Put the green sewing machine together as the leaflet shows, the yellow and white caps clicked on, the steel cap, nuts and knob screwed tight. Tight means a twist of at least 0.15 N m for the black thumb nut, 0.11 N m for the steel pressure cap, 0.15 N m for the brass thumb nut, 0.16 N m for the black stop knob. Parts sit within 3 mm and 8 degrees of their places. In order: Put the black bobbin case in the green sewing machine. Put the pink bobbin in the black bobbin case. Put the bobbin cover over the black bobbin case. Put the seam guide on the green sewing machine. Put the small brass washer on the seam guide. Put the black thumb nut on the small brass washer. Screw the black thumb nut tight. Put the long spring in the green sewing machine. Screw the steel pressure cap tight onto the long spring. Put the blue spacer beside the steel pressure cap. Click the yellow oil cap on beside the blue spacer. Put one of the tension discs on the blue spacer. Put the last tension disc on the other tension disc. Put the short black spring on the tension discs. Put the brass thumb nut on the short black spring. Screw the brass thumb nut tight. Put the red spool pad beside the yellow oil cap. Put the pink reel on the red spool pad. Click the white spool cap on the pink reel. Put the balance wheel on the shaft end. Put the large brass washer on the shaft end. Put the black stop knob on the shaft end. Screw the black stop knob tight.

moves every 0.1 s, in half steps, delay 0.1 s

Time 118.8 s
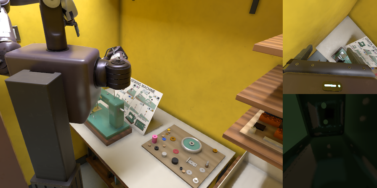C529 R414691518500600500569500428065e471580494 L385571564505592538599499489110e343519473

R496468488500502500500
R491462470500504500500
R498466451500510500500
R520482435500520500500
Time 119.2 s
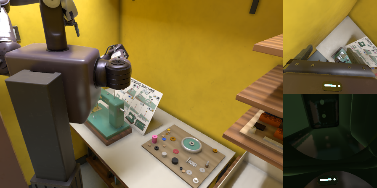C529 R413685515500600500568500427065e473576494 L385571564505592538599499489110e343519473

R540496423500528500500
R552500412500532500500
R558502406500534500500
R557502403500536500500
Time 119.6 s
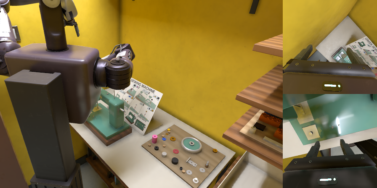C529 R420683498500600500552500415065e483576495 L385571564505592538599499489110e343519473

R559502405500536500500
R560502406500536500500
R566504412500536500500
R573504416500536500500
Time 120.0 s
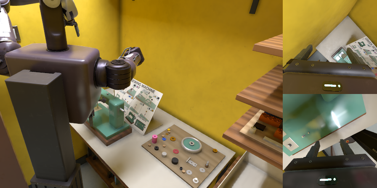C529 R433683478500600501527501404065e496580493 L385571564505592538599499489110e343519473

R579504425497538501500
R586506432497538501500
R593508440500536500500
R595508447500536500500e618522426
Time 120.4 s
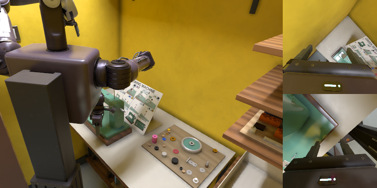C529 R450684461500600500499500400065e511583488 L385571564505592538599499489110e343519473

R597508455500536500500e639528390
R598510465501532498500e633508374
R598510473501530498500
R596510476498530499500
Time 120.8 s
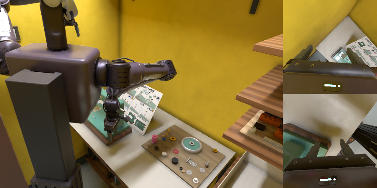C529 R471686452500600500472500404065e539587466 L385571564505592538599499489110e343518474

R595508478500532500500
R595508478500532500500
R596508476500530500500
R599510475500532500500
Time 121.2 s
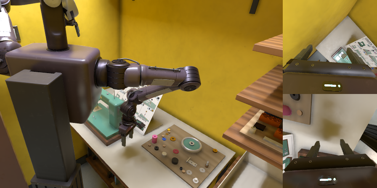C529 R493689447500600500450500413065e555580427 L385571564505592538599499489110e343518474

R602508475500534500500e480468368
R606506475501534498500e477458407
R607506473499534497500
R606504475501534498500
